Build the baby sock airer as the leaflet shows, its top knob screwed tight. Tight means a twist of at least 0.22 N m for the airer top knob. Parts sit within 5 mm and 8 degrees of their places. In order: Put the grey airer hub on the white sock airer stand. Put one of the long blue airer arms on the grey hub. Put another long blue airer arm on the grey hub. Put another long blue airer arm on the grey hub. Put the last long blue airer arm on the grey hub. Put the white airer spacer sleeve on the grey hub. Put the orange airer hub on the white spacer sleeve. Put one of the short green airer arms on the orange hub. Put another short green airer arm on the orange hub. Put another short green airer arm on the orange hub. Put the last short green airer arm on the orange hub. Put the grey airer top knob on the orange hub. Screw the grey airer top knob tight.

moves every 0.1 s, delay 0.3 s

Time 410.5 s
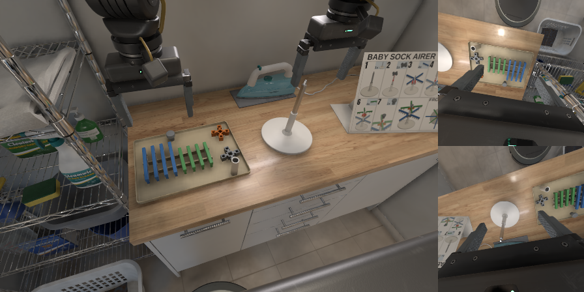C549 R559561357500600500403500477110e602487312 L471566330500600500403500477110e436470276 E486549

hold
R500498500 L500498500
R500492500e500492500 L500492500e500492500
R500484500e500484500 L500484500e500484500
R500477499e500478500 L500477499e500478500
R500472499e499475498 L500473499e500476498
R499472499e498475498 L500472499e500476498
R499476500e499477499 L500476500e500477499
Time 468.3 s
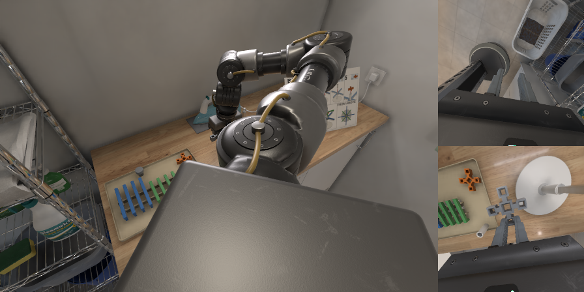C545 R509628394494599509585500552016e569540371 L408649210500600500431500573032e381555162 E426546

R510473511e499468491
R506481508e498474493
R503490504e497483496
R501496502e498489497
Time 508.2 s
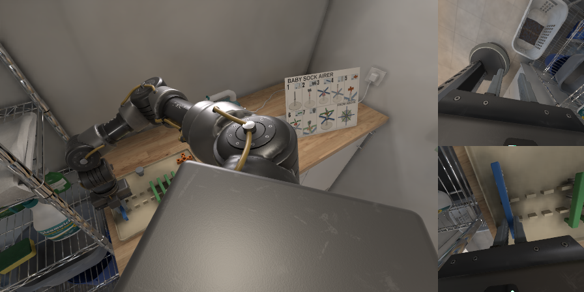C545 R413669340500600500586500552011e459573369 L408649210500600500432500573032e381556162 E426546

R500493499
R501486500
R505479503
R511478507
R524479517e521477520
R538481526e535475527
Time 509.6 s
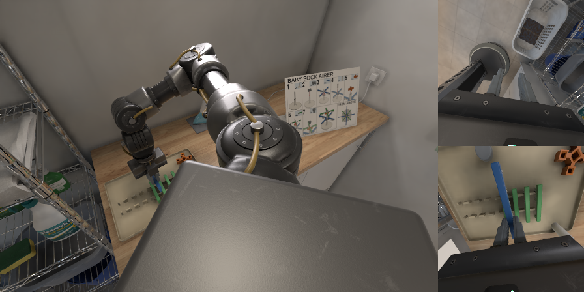C545 R448651362500600500574500567011e500556389 L408649210500600500432500573032e381555162 E426546

R561490534500455500500
R560488536500454499500
R557483538500456499500
R553480538500459500500
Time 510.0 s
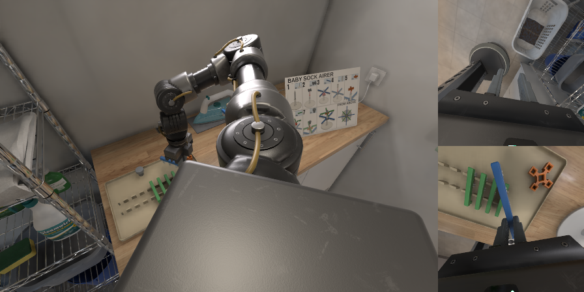C545 R473647376499600500526500597011e530552388 L408649210500600500432500573032e381555162 E426546

R549478539500465500500e546486481
R545478538501472500500e532476484
R538480534501483499500e522473488
R530484528500492500500e513475491
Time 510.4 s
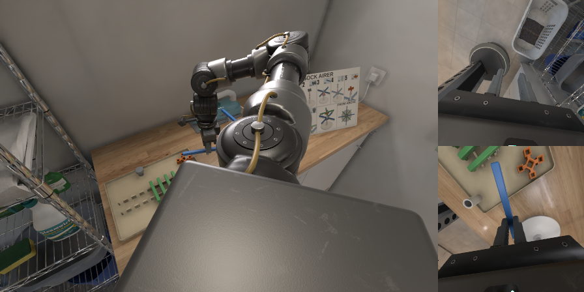C545 R494641389500600500473500596011e549549383 L408649210500600500431500573032e381555162 E426546

R521490522500497500500e508483494
R515494516e502488497
R508498509e500494499
R504500503e499499500
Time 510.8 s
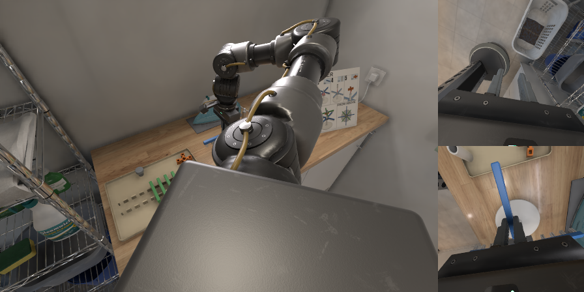C545 R511632403500600499448500585011e560538377 L408649210500600500431500573032e381555162 E426546

hold
hold
hold
hold
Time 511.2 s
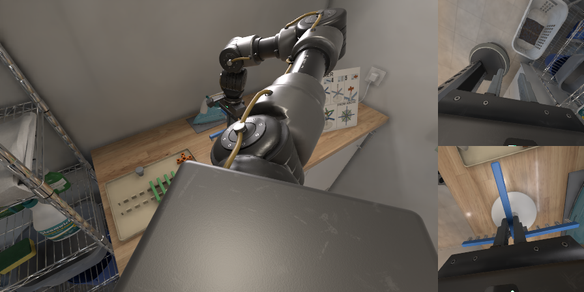C545 R514632407500600500447500585011e561537377 L408649210500600500432500573032e381555162 E426546

hold
R500502500
R499504500
R499505500
R500505500
R500505500
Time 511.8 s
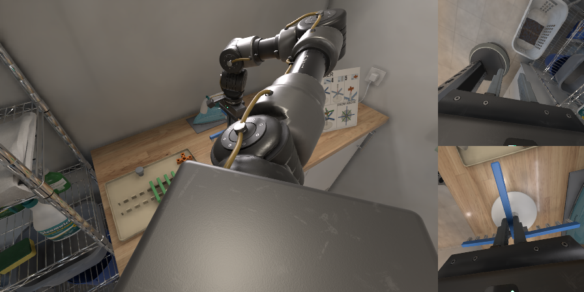C545 R514632407500600500447500585011e560537377 L408649210500600500432500573032e381556162 E426546

R500505499
R500505499
R500505500
R500504500
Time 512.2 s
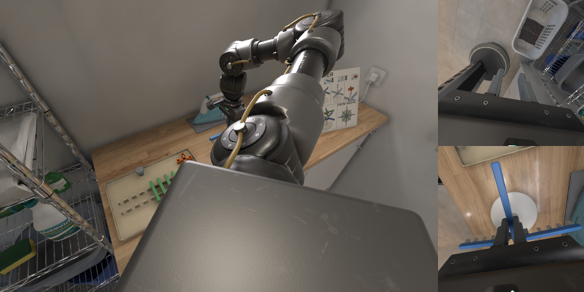C545 R514635407500600500447500585011e560538377 L408649210500600500432500573032e381556162 E426546

R500504500
R501505500
R501505500500500500510
hold
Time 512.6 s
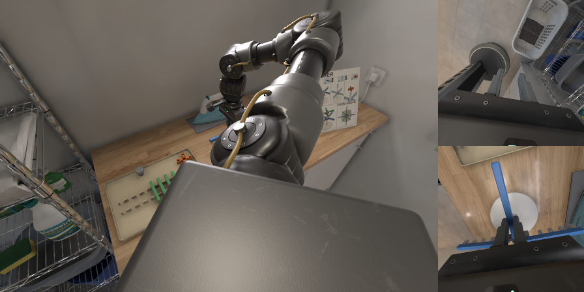C545 R514636407500600500447500585011e559538378 L408649210500600500432500573032e381556162 E426546

R500501500
hold
hold
hold
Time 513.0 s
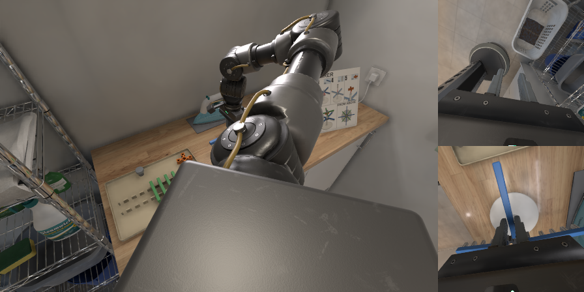C545 R514638407500600500447500585021e559538378 L408649210500600500432500573032e381556162 E426546

R500494499
R500487498500501500500
R497481493500505500500
R493478485500511500523
R484481470500522500500
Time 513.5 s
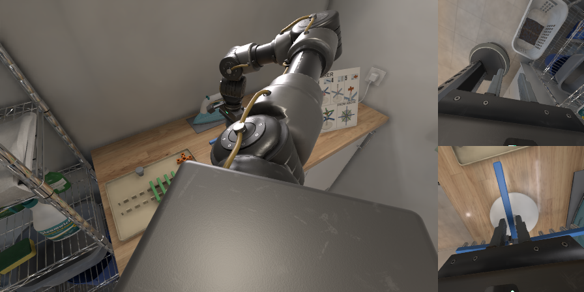C545 R514637407500600500447500585021e559538378 L409649210500600500432500573032e381556162 E426546

R477488456500534500500e495493501
R474499450500543499500e488494506
R474509449500548499500
R474521453500550500500
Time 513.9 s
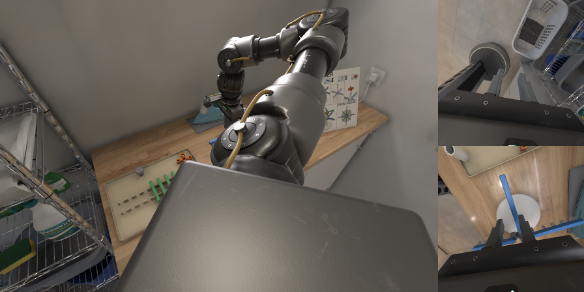C545 R509629398499600500468500595044e560535376 L408649210500600500432500573032e381556162 E426546

R475530457499551501500
R476532460499548501500
R475528461500544500500
R477521465500535500500
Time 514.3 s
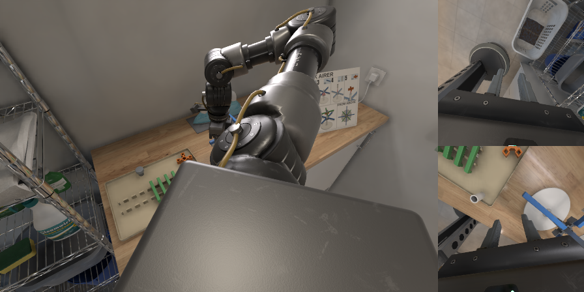C545 R500632381501600501525499597044e554537380 L409649210500600500432500573032e381555162 E426546

R479516471500526500500
R486513479500517500500
R491511486500510500500
R496508493500505500500
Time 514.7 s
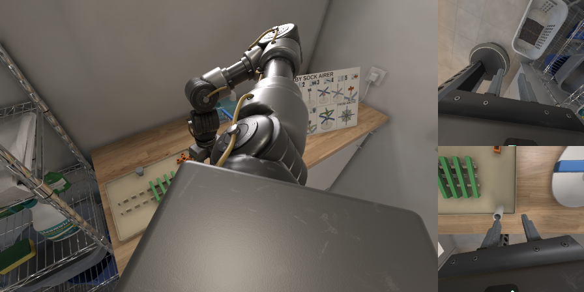C545 R489644364500600500578500562044e537550387 L409649210500600500431500573032e381555162 E426546

R498504497
hold
R500500499
hold
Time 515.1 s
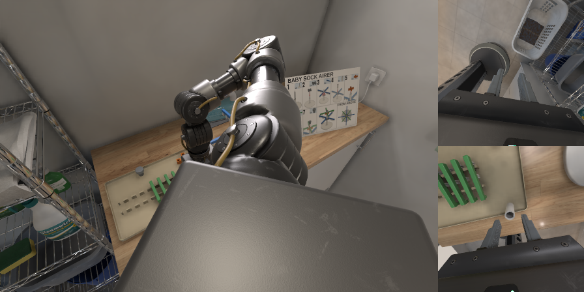C545 R485648359501600500586499551044e531555388 L408649210500600500432500573032e381555162 E426546

hold
hold
R500504500
R500509500
R500515500
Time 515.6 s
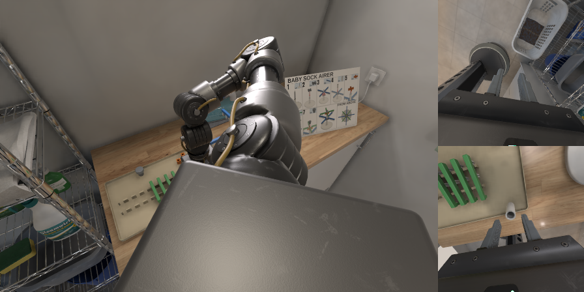C545 R485649359500600500586499551044e531555388 L408649210500600500432500573032e381555162 E426546

R500519500499500501500
R500521499
R500519500
R500514500
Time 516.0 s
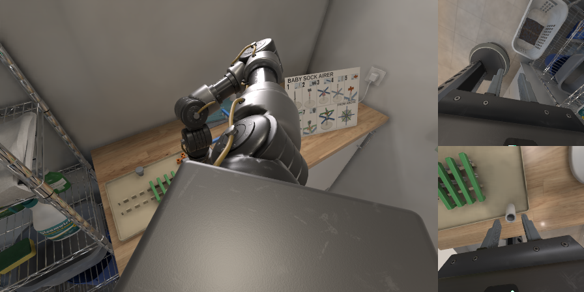C545 R485654359500600500586500551044e530557388 L409649210500600500431500573032e381555162 E426546

R500509499
hold
hold
R500500500
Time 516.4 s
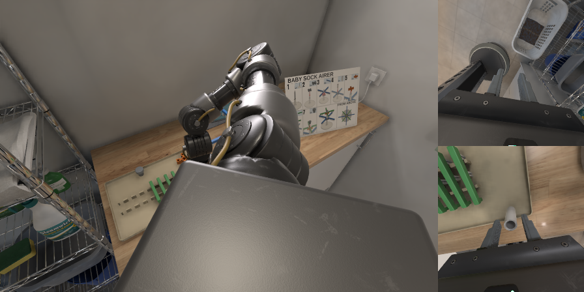C545 R485660359500600499586501551044e529559388 L408649210500600500431500573032e381555162 E426546

R500500500500500500460
R500500500500500500460
R500500500500500500460
R500500500500500500464
hold
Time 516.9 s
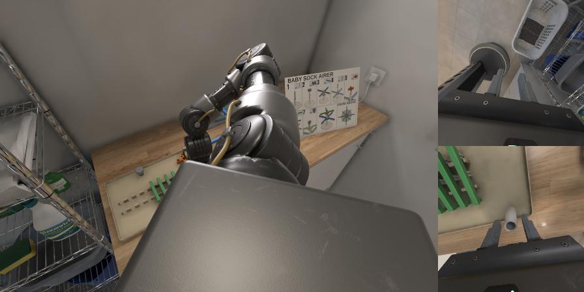C545 R485661359500600499586501551043e529560388 L408649210500600500431500573032e381555162 E426546

hold
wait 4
R500493500
R500486500
R501477503
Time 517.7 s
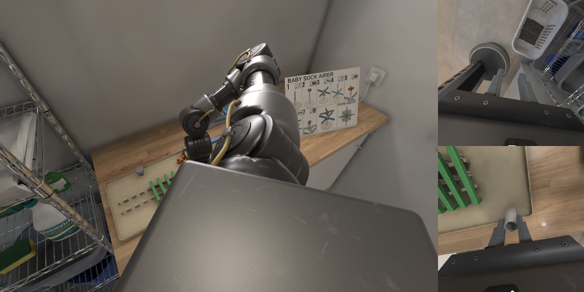C545 R485661359500600499586501551024e529560388 L408649210500600500432500573032e381555162 E426546

R504470507
R511464519
R519460531
R524457538e543465486
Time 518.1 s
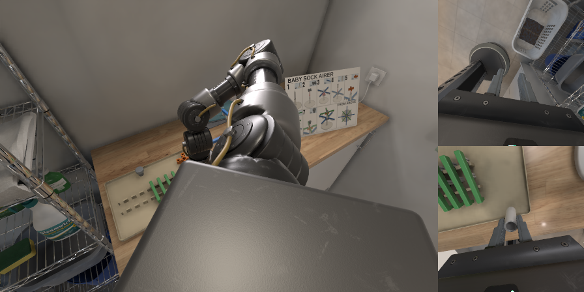C545 R486652360499600500586501551024e532555388 L409649210500600500432500573032e381555162 E426546

R526455541e545469482
R528453540e541466480
R529451538e533455478
R528451535e524448477
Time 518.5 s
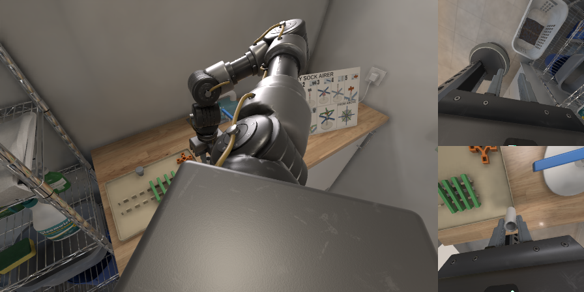C545 R494635374500600499586501551024e549541383 L408649210500600500432500573032e381555162 E426546

R528451534e516450476
R529451536e514453475
R531454538
R532461539
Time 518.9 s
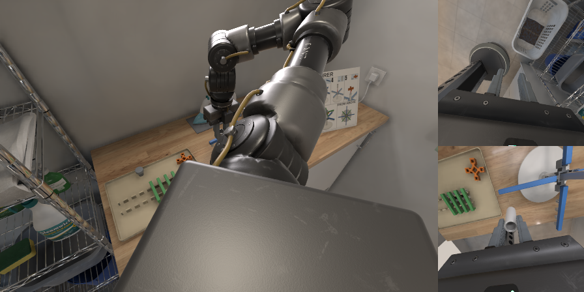C545 R506615389500600499586501551024e560522373 L408649210500600500431500573032e381556162 E426546

R531469539e497472487
R528478536e491476492
R523485531e492486497
R516493522
